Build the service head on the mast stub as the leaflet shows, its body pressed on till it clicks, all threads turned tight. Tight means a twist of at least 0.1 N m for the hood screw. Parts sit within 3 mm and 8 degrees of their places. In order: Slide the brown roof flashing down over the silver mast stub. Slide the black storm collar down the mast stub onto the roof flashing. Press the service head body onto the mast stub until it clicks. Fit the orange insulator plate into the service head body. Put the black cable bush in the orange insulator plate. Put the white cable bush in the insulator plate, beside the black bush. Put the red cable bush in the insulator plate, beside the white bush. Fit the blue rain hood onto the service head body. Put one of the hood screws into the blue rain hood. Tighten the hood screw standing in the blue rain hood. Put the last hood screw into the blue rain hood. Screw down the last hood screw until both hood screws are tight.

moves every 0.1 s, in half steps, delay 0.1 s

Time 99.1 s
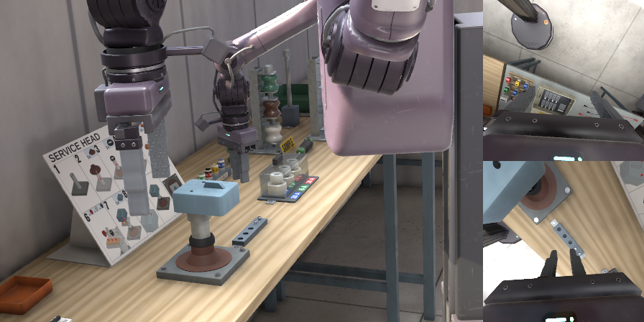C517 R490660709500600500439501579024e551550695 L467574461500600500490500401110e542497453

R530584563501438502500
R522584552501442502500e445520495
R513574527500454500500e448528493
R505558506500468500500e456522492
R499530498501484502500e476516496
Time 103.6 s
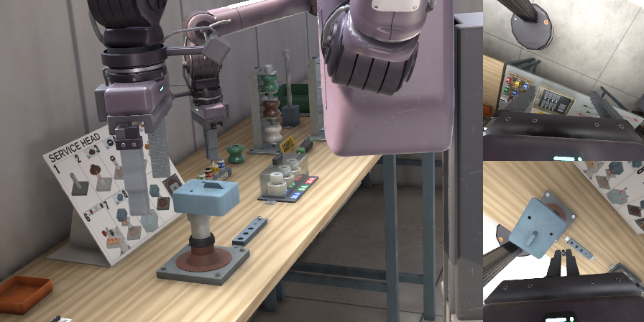C517 R472633682500600500471500596009e544548695 L468574461500600500490500401110e542497453

R482534466500520500500
R497532488499510503500
hold
R505500502
hold
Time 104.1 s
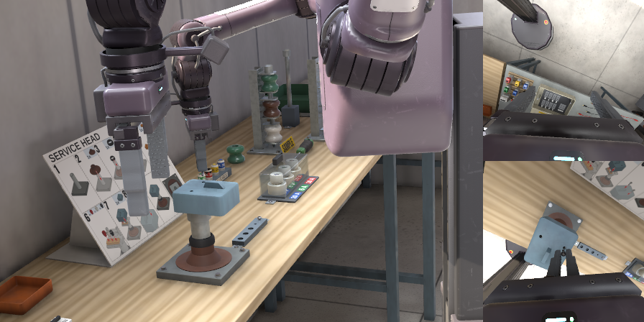C517 R468637675500600500485500599009e536548694 L467574461500600500490500401110e542497453

R502500499
R500506500
R500512500
R503512501
R504510500
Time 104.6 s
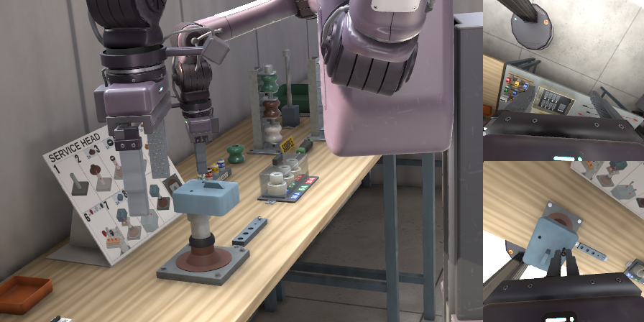C517 R467639676500600500485500599009e536548694 L467574461500600500490500401110e542497453

R504508500
R502506499e491496500
R502506499e489496501
R502508499e491500500
R502508499e491502500
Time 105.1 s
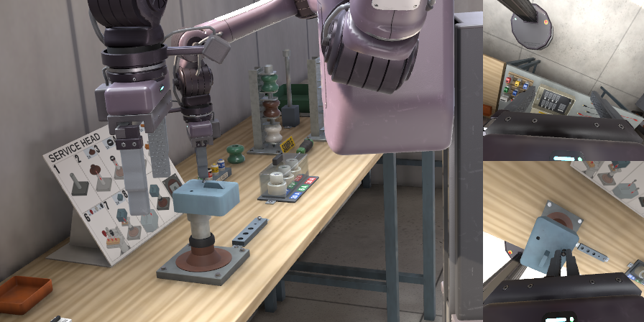C517 R468641676500600500485500599009e535548694 L467574461500600500490500401110e542496453

R502508499
hold
hold
hold
R502498499500548500500
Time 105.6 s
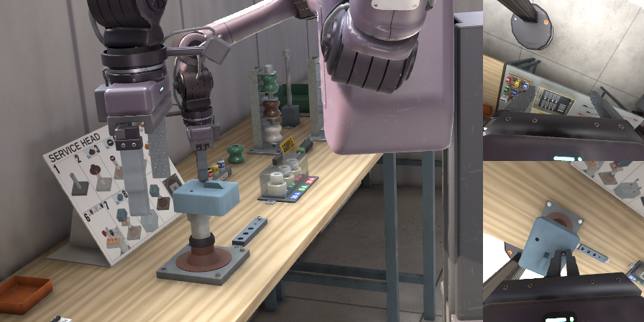C517 R468643676500600500485500599009e535548694 L468574461500600500490500401110e542496453

R502498499500596500500
R502498499500612500500
R502498499500612500500
R502498499500614500500
R502498499500614500500e493498499 Le496502500
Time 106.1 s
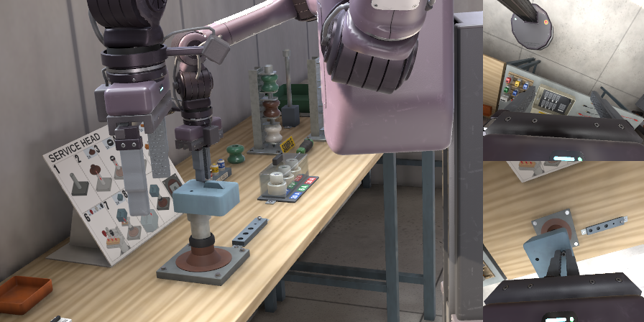C517 R468643676500600500575500566009e535549694 L467574461500600500490500401110e542496453

R502498499500614500500
R502498499500614500500
R502498499500614500500
R502498499500614500500
R502498499500614500500
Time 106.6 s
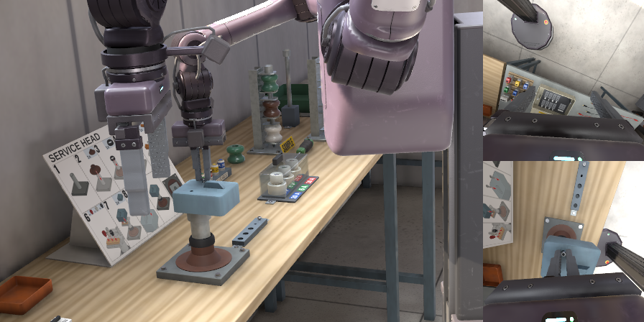C517 R468643676500600500597500474009e535550694 L467574461500600500490500401110e542497453

R500498500500614500500e493500499
R500498500500614500500
R500498500500614500500
R500498500500614500500
R500498500500614500500
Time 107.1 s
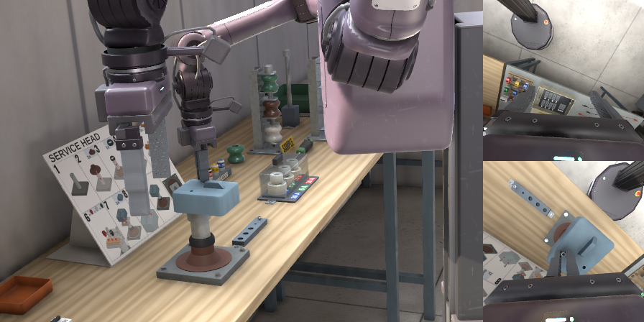C517 R468643676500600500512500401009e535551694 L468574461500600500490500401110e542496452

R500498500500614500500e496498500
R500498500501614502500
R500498500501614502500
R500498500500606500500
R500498500500566500500
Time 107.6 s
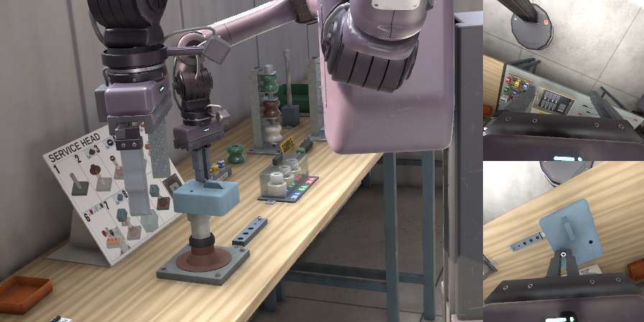C517 R468643676500600500425500434009e535551694 L468574461500600500490500401110e542496452

hold
R500498500501504502500
hold
hold
R500498500500498500510
R500498500500498500509
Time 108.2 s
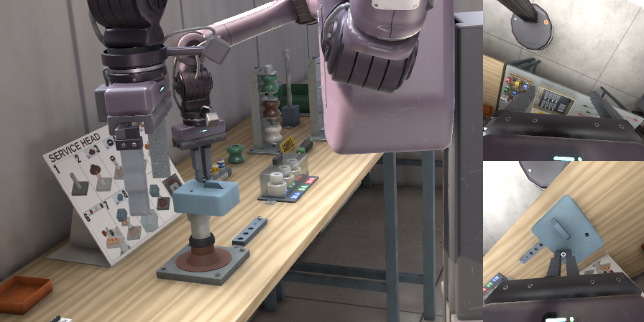C517 R468643676500600500413500450009e535551694 L468574461500600500490500401110e542496452

hold
R500498500501500502500
hold
hold
R504500500500492500500
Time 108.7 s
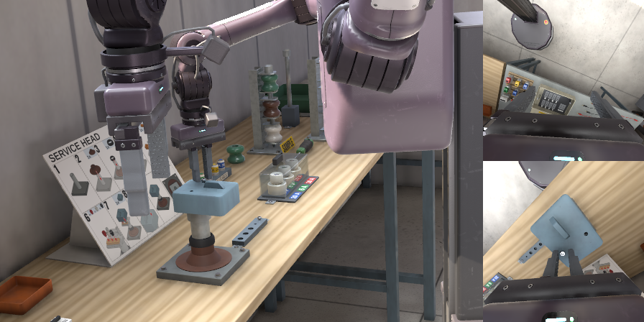C517 R467643676500600500413500450018e535551694 L467574461500600500490500401110e542496452

R504500500500450500500
R504498498500406500500
R503498496500388500500e494494501
R502500499500384500500
R500498500500384500500
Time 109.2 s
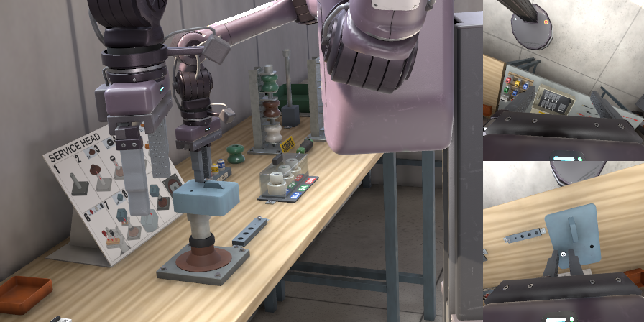C517 R468643676500600500456500410018e535551694 L468574461500600500490500401110e542497453

R504498498500384500500
R504498498500384500500
R502498499500384500500
R502498499500386500500e494492501
R502500499500384500500
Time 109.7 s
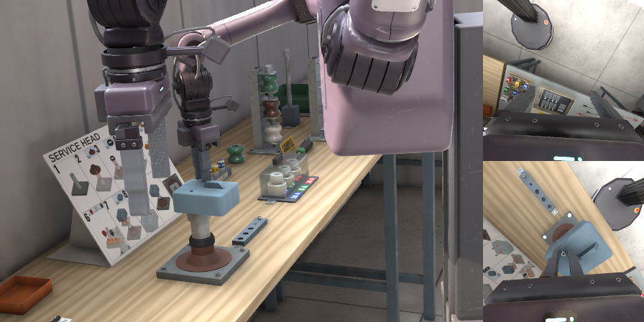C517 R468643676500600500568500427018e534550694 L468574461500600500490500401110e542497453

R502498499500384500500
R504500500500384500500
R503500501500384500500
R502498499500384500500
R502498499498384501500e498492501
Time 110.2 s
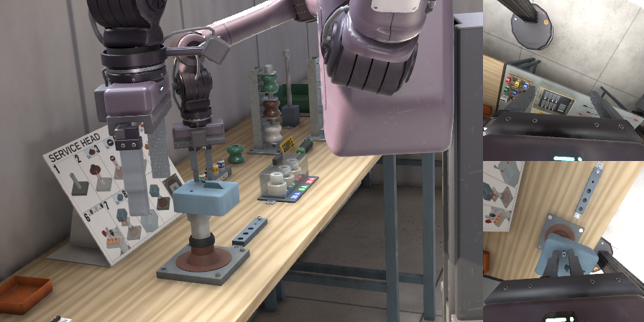C517 R467643676501600500596499528018e534550694 L468574461500600500490500401110e542497453

R502498499498384501500
R502498499501384502500
R502500499501384502500
R502498499500384500500
R502498499500384500500
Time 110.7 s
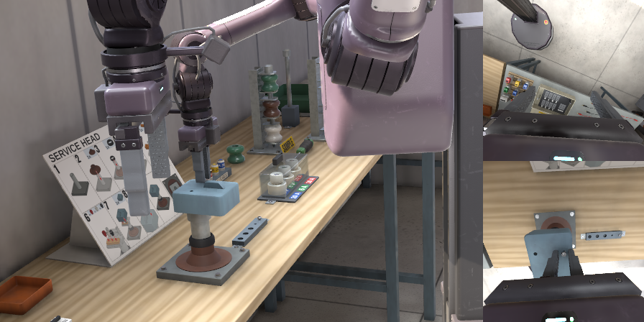C517 R468643676500600500518500598018e534549694 L468574461500600500490500401110e542497453

R502498499500384500500e496494500
R503498501500384500500
R502498499500384500500
R504500498500384500500
R502500499500384500500e496494500
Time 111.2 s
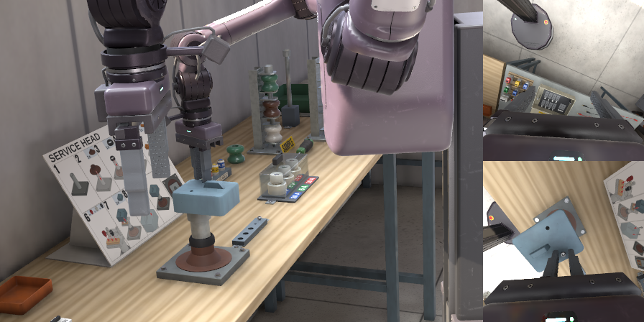C517 R467643676500600500420500560018e534548694 L467574461500600500490500401110e542497453

R503498501500394500500
R502498499500434500500
R504500498500476500500
hold
R503498501
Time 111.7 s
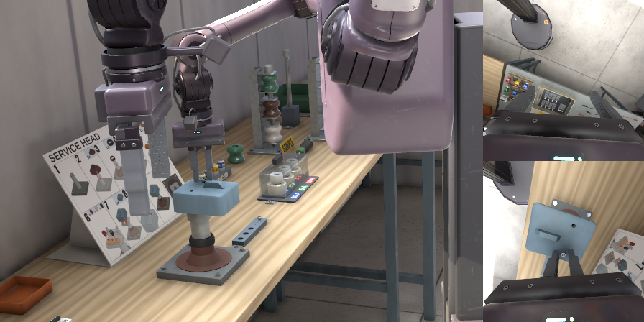C517 R468643675500600500400500501018e534547694 L467574461500600500490500401110e542497453

R503498501500502500482
hold
hold
hold
hold
